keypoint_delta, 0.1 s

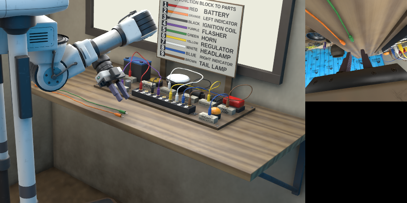R -83 662 1759, 56 67 -49, 65 0 76, 28. Base. Camera 727, 2 36 93, 100 -5 0

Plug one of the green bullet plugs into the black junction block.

R490522494513493502510493504 B500500500
